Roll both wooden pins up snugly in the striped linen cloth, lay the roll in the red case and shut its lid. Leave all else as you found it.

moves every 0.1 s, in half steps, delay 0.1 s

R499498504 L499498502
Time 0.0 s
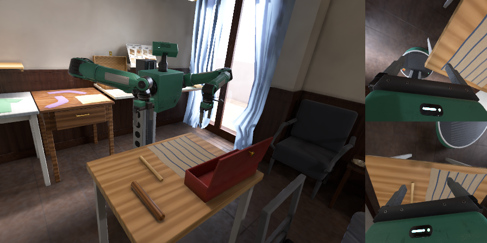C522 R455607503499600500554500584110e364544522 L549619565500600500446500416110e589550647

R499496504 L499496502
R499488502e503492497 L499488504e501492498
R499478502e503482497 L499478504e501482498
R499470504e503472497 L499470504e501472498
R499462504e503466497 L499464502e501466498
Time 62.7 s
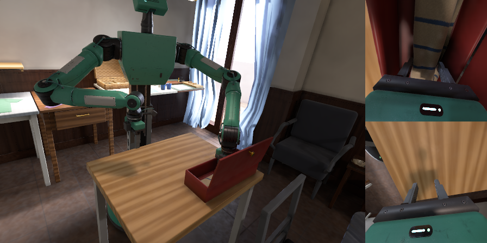C522 R453616454500600500564500423045e361561461 L567642448505600493564491423065e573539532

L509412508493500493500
L515404513488500489500
L523402516485500487500
L529400515483500486500
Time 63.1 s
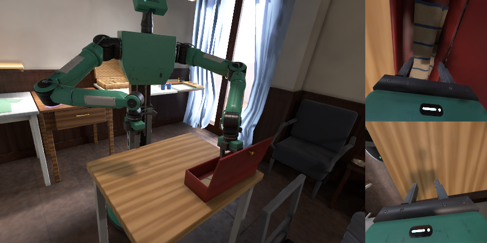C522 R453616454500600500564500423045e361561461 L569623449512598486563481424065e582524539

L530402516485500487500
L532402514486500488500
L534404511486500488500
L540410498486500488500e514458529
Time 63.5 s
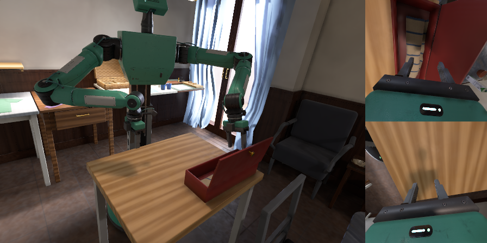C522 R453616454500600500564500423045e361561461 L576601452521594474560466427065e589512550

L546420485488500489500e506464516
L546452471e494484491
L541482460
L523498472498500499500
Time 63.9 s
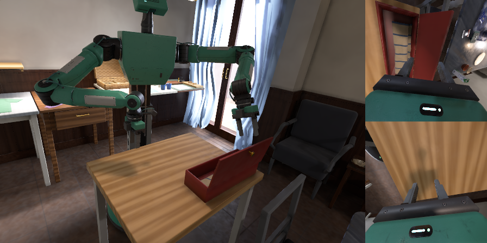C522 R453616454500600500564500423045e361562461 L586588448527591468558458430065e589508550

L507498493498500499500
hold
hold
hold
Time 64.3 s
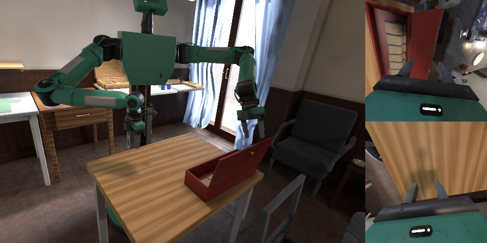C522 R454616454500600500564500423045e361562461 L589587445527591468558458430065e589508550

L497500501
L496502499
hold
R499498502
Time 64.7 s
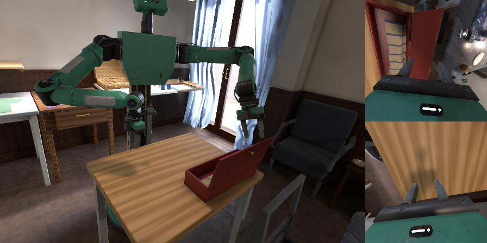C522 R454617454500600500564501423045e361562461 L588588445527591468558458430065e589508549

L499498502
L499498502
hold
L502502497500500500480
L509510487
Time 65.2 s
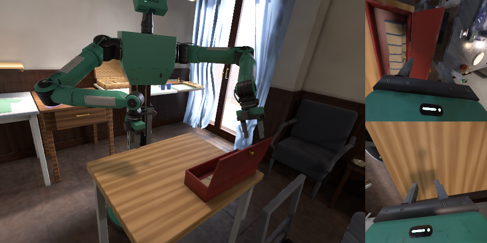C522 R454616454500600500564500423045e361562461 L589588444527591468558458430064e589509549

L509520482
L509526482
L507526490
L500524500
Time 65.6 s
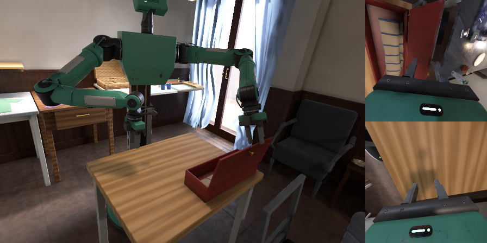C522 R454617454500600500564500423045e361562461 L591594440527591468558458430045e587512545

L491518513
L482510524
L478502529
L474502531
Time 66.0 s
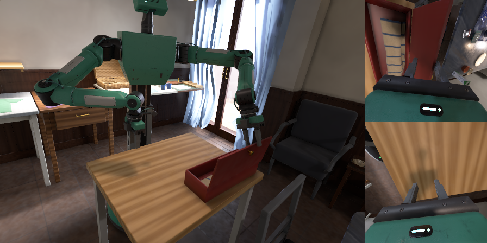C522 R454616454500600500564500423045e361562461 L588597444527591467558457430045e588513547

L471502536497500498500
L465500544493500493500
L462506549488500489500
L460516548483500486500e512506522
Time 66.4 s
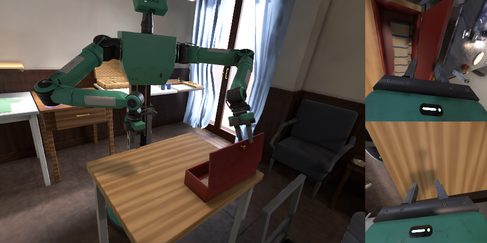C522 R454616454500600500564501423045e361562461 L581598453531587462556451433045e591512554

Re503498499 L462530546483500486500e507516514
Re503506502 L463538540486500488500
L467546538488500489500
L472552534487500491500
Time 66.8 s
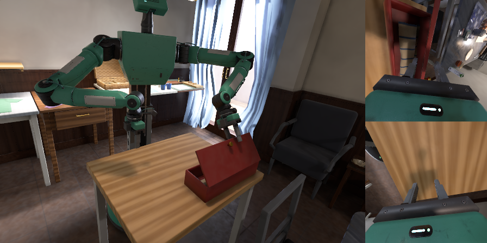C522 R453617454500600501564501423045e361562461 L573606462540579453550439439045e593517557

L474556531488500492500
L476558529493500496500
L478556526497500498500e492534490
L484548520
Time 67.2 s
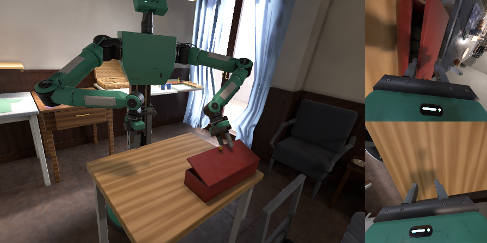C522 R454616454500600500564500423045e361562461 L568619468543574449548433443045e592527557

L488538514
L493526510
L488514514
L478504526
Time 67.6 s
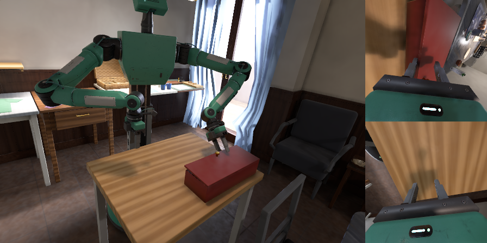C522 R454616454500600500564501423045e361562461 L566626471543574449548433443045e591531556

L465488542503500502500
L453468560510500507500e510478514
L446450570517500514500e514460519
L443438570522500517500e514454522
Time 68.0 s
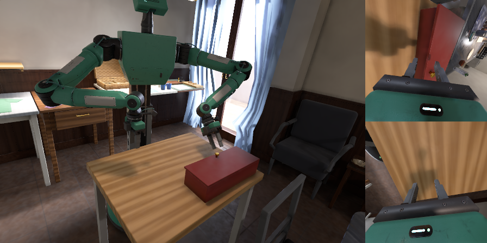C522 R454616454500600500564500423045e361562461 L556620483538580454551440439045e594527560

L447434565524500518500e513450521
L450438560522500517500
L463456545515500513500
L483478522508500506500
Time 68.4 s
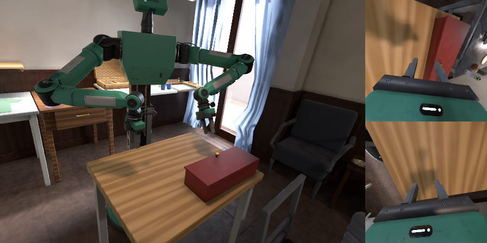C522 R453616454500600500564500423045e361562461 L546608495528590466557456431045e596519565

hold
hold
L499500502
hold
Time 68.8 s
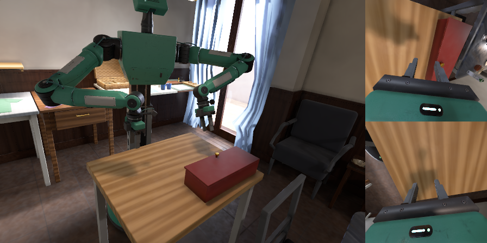C522 R454616454500600500564500423045e361562461 L546607495528590467557457430045e596518565

L498498503
L499496504
hold
hold
hold
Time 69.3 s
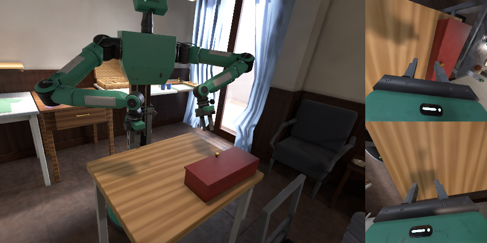C522 R454616454500600500564500423045e361562461 L546607496528590467557457430045e596518565

hold
hold
hold
hold
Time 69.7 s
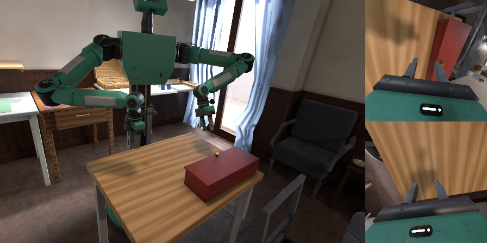C522 R454616454500600500564500423045e361562461 L546607496528590467557457430045e596518565

hold
hold
hold
hold
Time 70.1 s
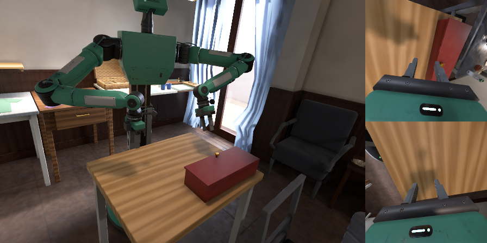C522 R454616454500600500564500423045e361562461 L546607496528590467557457430045e596518565

done
